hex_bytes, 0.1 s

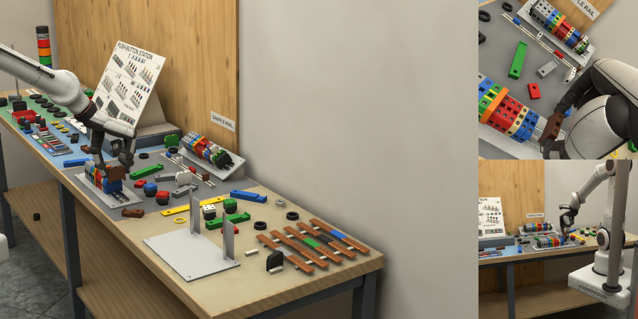R -351 663 1731, 1 100 -1, 84 0 54, 26, tips 21 33 177, 21 98 178, 9 64 89, -15 61 79, -31 60 72. Base. Camera 1532, 0 34 94, 100 0 0

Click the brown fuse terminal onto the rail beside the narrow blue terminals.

8137FD84E800800800EAD800800800800800800800800800800800800800800800800800800
